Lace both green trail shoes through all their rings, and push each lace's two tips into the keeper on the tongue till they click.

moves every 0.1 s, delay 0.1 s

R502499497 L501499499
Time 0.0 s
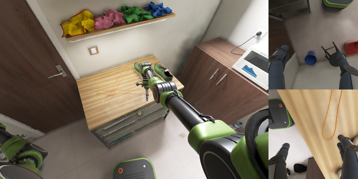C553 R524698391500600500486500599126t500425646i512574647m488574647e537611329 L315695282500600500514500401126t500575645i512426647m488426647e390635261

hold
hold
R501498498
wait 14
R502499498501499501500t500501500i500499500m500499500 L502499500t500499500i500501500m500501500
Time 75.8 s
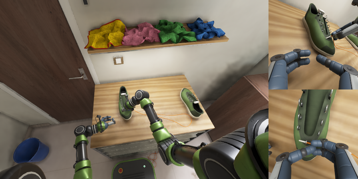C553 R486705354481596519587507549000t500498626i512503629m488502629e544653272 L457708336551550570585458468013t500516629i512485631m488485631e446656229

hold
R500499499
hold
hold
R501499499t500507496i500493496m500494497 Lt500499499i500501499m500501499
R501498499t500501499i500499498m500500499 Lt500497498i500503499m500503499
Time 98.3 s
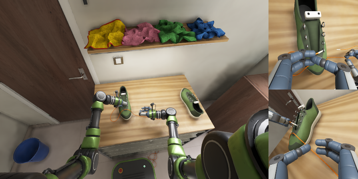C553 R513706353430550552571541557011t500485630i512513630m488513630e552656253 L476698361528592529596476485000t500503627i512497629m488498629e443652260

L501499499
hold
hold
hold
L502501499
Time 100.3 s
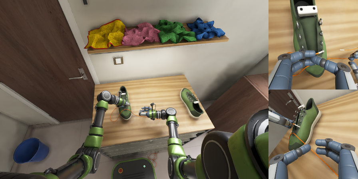C553 R513706353430550552571541557011t500485630i512513630m488513630e552656253 L479701361518595527598486485000t500503627i512497629m488498629e445652262

L501502499498500509500
L502501500498500508500
L503501500497500508500
L503501500497500508500
L503501499497500509500
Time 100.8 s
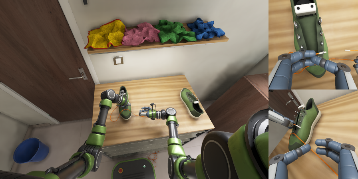C553 R513706353430550552571541557011t500485630i512513630m488513630e552656253 L479702361506597524599497486000t500503627i512497629m488498629e446651264

L504501499498500509500
L505500499498500509500
L506500499498500508500
L506501499498500508500
L506501499498500508500
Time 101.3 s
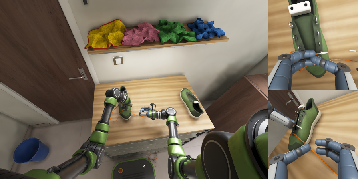C553 R513706353430550552571541557011t500485630i512513630m488513630e552656253 L481703361494598520599509486000t500502626i512497629m488498629e449650267

hold
L502499500499500503500
hold
hold
hold
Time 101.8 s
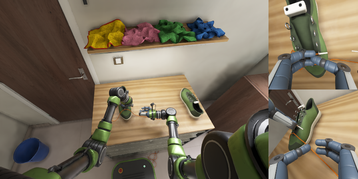C553 R513706353430550552571541557011t500485630i512513630m488513630e552656253 L482703361488598519598515486000t500502626i512497629m488498629e451649269

hold
hold
L499500498
hold
hold
hold
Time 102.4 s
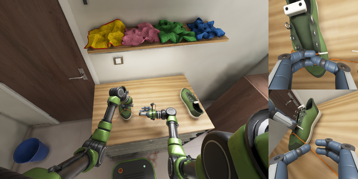C553 R513706353430550552571541557011t500485630i512513630m488513630e552656253 L482703361488598519598515486000t500502626i512497629m488498629e451649269

hold
hold
L499499498t500495497i500505497m500504498
Lt500503500i500499499m500497500
L498497497t500508503i500494501m500493502
L498493497t500508503i500493501m500493501
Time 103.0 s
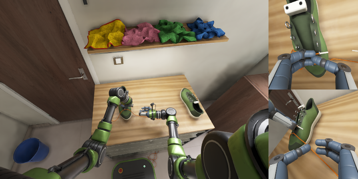C553 R513706353430550552571541557011t500485630i512513630m488513630e552656253 L482703361488598519598515486000t500504627i512496629m488496629e451649269

R498499499500500499500 L497489497
R493496502497499493500 L493486497
R486493506494498486500 L486485497
R476487511490497477500 L474486496
R469484515487496471500 L464488495
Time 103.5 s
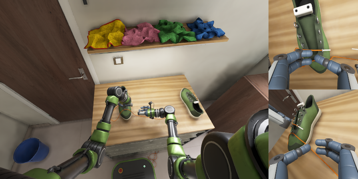C553 R510705354434558548574537556011t500485630i512513630m488513630e552656253 L479699360488598519598515486004t500511630i512490630m488490630e450650268

R463481517485495467500 L459490495
R462482518484494467500 L462492495
R462487513487495473500 L473495496
R466494507491497482500
R476499501
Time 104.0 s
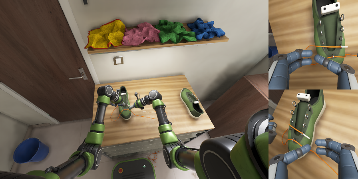C553 R497700360463588530581515557011t500485630i512513630m488513630e549655267 L465695358489598519598514486004t500511630i512490630m488490630e446651265

hold
hold
R499499499500500500500
hold
L500499500
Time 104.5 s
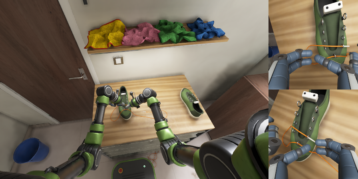C553 R492700360467590527581513557011t500485630i512513630m488513630e547654271 L465695358488598519598515486004t500511630i512490630m488490630e446651265

hold
hold
L500498500
hold
hold
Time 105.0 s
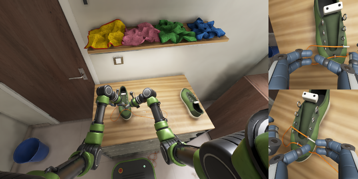C553 R492701360467590527581513557011t500485630i512513630m488513630e547654271 L465695358488598519598514486004t500511630i512490630m488490630e446651265

hold
R498505500497502500500 L493499498504501496500t500503500i500497500m500497500
R495510501495504500500 L485499496509501490500
R494513501495505500500 L473499493516502482500
R494511501496504500500 L464500490522503475500
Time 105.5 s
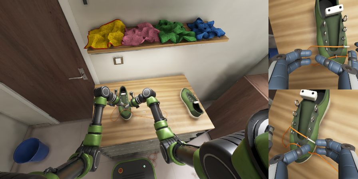C553 R491703360468591525583515554011t500485630i512513630m488513630e546653272 L462695358494597524599509486009t500514630i512487630m488488630e444652263

R496509500 L463505487528504469500
R497507500 L468511484532505466500
L479518482532504466500
L489523481530503468500
L497522484526502473500
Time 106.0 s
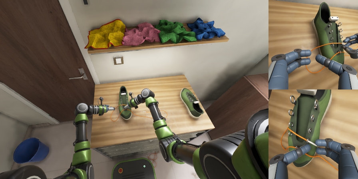C553 R490706361468592523584516552011t500485630i512513630m488513630e546653274 L451699354536574556593473476010t500514630i512487630m488487630e440655245

L500518487520502479500
L500510492513501487500
hold
hold
hold
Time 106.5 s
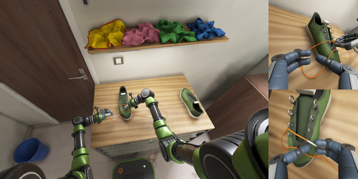C553 R490706361468592523584516551011t500485630i512513630m488513630e546653274 L451704350552550569585459466010t500514630i512487630m488487630e440656242

hold
hold
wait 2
Rt500501499 L501500499
hold
hold
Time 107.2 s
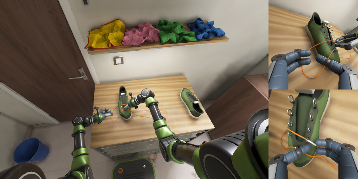C553 R490706361468592523584516551010t500486629i512513630m488513630e546653274 L451704350552550569585459466010t500514630i512487630m488487630e440656242

R500499500t500504500i500495500m500495500
hold
Rt500504501i500495500m500495500
Rt500504500i500495500m500495500
Rt500505500i500495500m500495500
Rt500501500i500499500m500499500 L501499499
